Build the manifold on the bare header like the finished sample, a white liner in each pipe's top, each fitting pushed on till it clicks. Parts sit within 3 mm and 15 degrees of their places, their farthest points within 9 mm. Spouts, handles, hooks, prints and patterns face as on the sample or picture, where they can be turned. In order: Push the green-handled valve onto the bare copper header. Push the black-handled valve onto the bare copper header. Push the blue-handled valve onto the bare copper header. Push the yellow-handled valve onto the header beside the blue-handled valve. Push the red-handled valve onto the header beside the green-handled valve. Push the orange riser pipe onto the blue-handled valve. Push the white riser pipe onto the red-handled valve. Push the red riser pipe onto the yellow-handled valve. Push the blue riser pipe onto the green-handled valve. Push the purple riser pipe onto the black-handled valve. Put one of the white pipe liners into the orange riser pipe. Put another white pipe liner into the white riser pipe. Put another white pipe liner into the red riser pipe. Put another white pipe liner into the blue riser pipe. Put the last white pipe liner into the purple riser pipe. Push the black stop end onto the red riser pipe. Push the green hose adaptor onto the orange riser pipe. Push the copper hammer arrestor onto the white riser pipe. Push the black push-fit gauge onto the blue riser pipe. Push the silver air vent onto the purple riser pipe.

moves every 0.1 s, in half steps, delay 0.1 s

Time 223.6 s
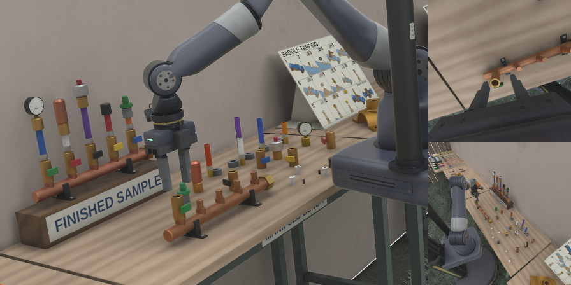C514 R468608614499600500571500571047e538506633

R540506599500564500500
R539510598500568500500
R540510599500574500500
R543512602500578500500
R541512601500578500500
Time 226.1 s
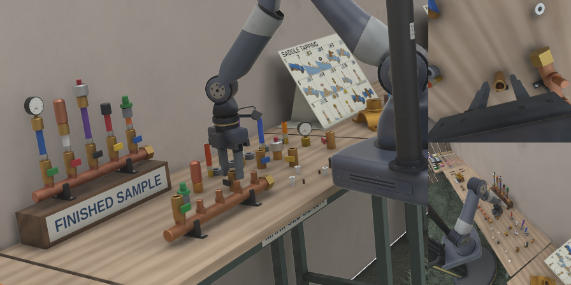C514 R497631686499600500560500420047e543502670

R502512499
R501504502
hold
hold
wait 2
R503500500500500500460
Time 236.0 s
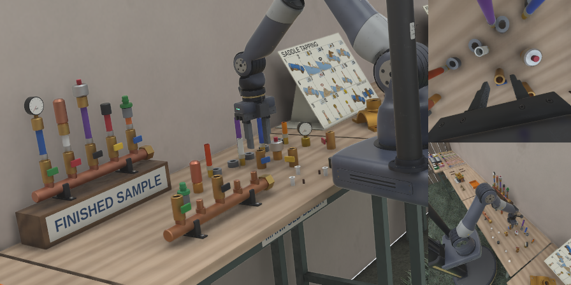C514 R518624729500600500583500555048e558500692

R502530499
R503530500
R502528499
R502520499
R502514499
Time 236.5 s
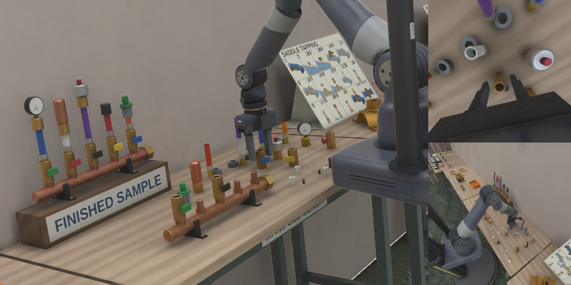C514 R518632729500600500583500555048e554505695

hold
hold
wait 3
R501498502500500500460
R501498502500500500460
R502500499500500500460
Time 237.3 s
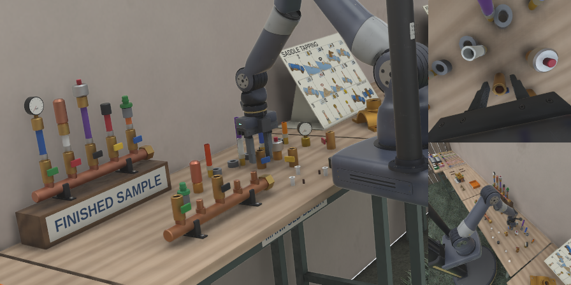C514 R518633729500600500583500555048e553506696

hold
hold
R503498500500500500460
R503498500500500500465
hold
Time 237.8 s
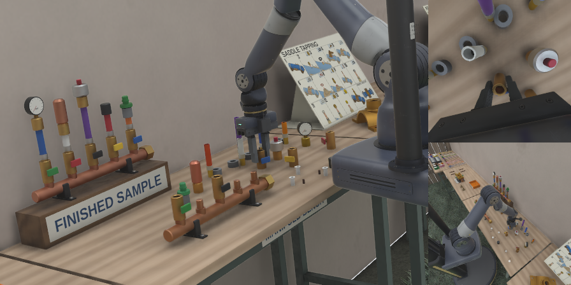C514 R518633729500600500583500555026e553506696

hold
hold
R500486497
R501462494
R500444474500496500500
R495438444500492500500
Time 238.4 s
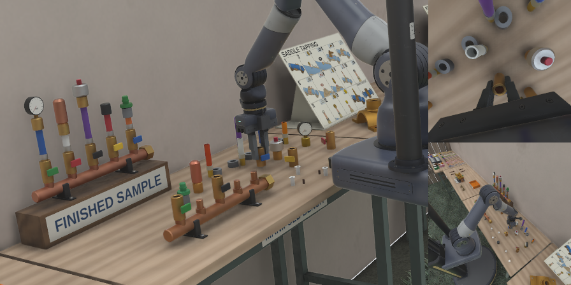C514 R518630728500600500583500555025e555504694

R491442417500490500500
R490456402500488500500
R490466397500486500500
R490468394500484500500
R490468394499484498500
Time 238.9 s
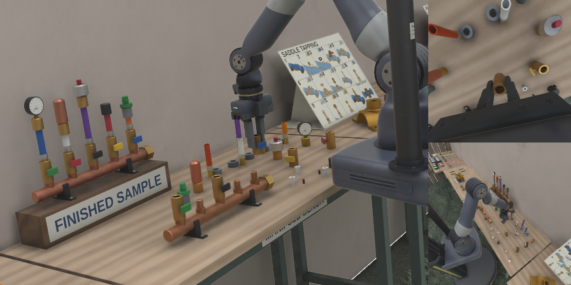C514 R515617706500600501577499563025e560493677

R490470394497484500500
R489472392498484501500
R489472392498486501500
R490482400499488498500
R492498411499490498500
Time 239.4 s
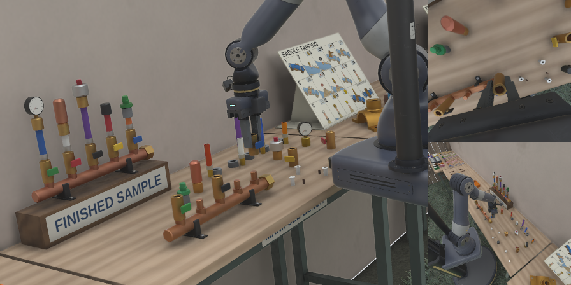C514 R512609677500600501567499574025e565487662

R495516437498494501500
R498526466498496501500
R501522489
hold
hold
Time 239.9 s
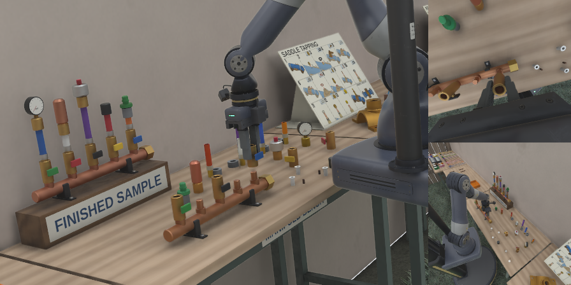C514 R510612662500600501563499578025e561488656

R501498502
hold
hold
R501508502500498500500
R501516502498494501500
R501516502
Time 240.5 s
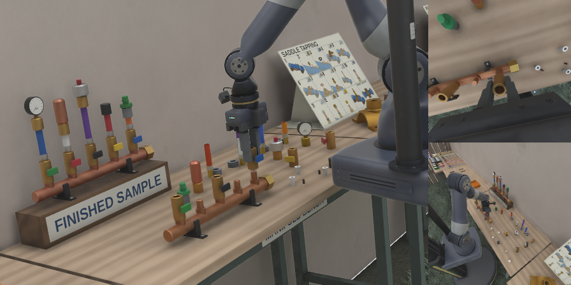C514 R510614662500600500562500579025e560488656

R501512502
R503512500
R502514499
R501514502
R503518500
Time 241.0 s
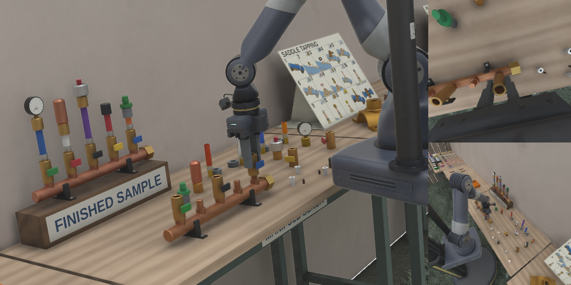C514 R510618663500600500561500579025e557490656

R503516500
R503514500
R503516500
R503518500
R503520500
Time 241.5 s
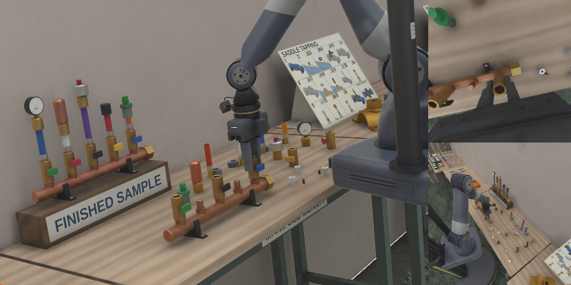C514 R510619663499600500561500579025e556491657

R503520500
R503518500
R503522500
R503524500
R503526500
R503528500
